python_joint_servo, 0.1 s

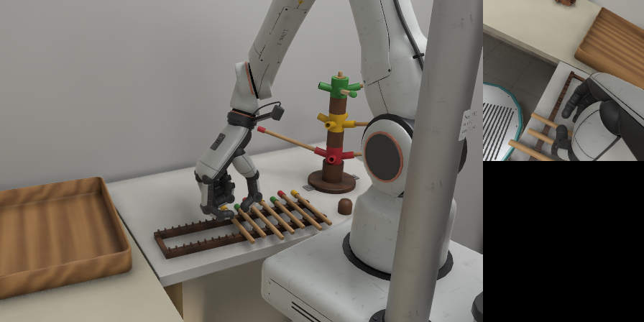R joints 9 22 123 18 55 -118, 440 14 50, -26 -19 -95, 25 93 -26, 5, tips 24 48 155, 26 86 157, 9 61 105, -14 57 94, -30 55 85. Torso joints 539. Base. Camera -327 658 617, 70 -59 -40, -64 -77 2
arm.servo_j([0.155, 0.388, 2.141, 0.308, 0.963, -2.058])
arm.gripper.move(0.005)
arm.move_thumb(0.024, 0.048, 0.155)
arm.move_index(0.026, 0.086, 0.157)
arm.move_middle(0.009, 0.061, 0.105)
arm.move_ring(-0.014, 0.057, 0.094)
arm.move_little(-0.030, 0.055, 0.085)
torso.move(0.539)
base.move(0.000, 0.000, 0.000)

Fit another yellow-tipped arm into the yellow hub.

arm.servo_j([0.154, 0.405, 2.149, 0.331, 0.930, -2.069])
arm.move_middle(0.009, 0.062, 0.105)
arm.move_ring(-0.014, 0.057, 0.093)
arm.move_little(-0.030, 0.055, 0.084)
